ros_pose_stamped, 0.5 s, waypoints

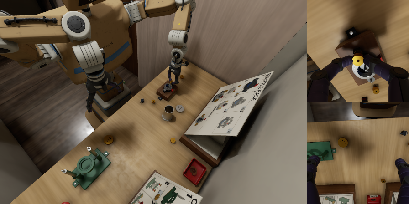R 368 -175 285, 0 0 -100, 0 100 0, 126, tips 0 -74 146, 0 74 147. L 398 256 83, 0 0 -100, 95 -31 0, 14, tips 0 16 146, 0 -15 146. Base. Camera 736 -299 832, -35 41 -85, 70 71 6
right_pose: {position: {x: 0.3683, y: -0.1751, z: 0.2851}, orientation: {x: 0.000, y: -1.000, z: 0.001, w: 0.001}}
right_gripper: {position: 0.1261}
right_thumb: {thumb_x: 0.0000, thumb_y: -0.0744, thumb_z: 0.1461}
right_index: {index_x: 0.0000, index_y: 0.0736, index_z: 0.1467}
left_pose: {position: {x: 0.3979, y: 0.2561, z: 0.0831}, orientation: {x: -0.809, y: -0.588, z: 0.002, w: 0.000}}
left_gripper: {position: 0.0142}
left_thumb: {thumb_x: 0.0000, thumb_y: 0.0160, thumb_z: 0.1457}
left_index: {index_x: 0.0000, index_y: -0.0148, index_z: 0.1459}
base: {forward: 0.0000, left: 0.0000, turn_left: 0.000}

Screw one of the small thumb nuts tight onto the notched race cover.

right_pose: {position: {x: 0.3678, y: -0.1758, z: 0.2852}, orientation: {x: 0.000, y: -1.000, z: 0.000, w: 0.001}}
left_pose: {position: {x: 0.3972, y: 0.2558, z: 0.0840}, orientation: {x: -0.997, y: -0.072, z: 0.002, w: 0.000}}
left_gripper: {position: 0.0000}
left_thumb: {thumb_x: 0.0000, thumb_y: 0.0055, thumb_z: 0.1417}
left_index: {index_x: 0.0000, index_y: -0.0008, index_z: 0.1409}
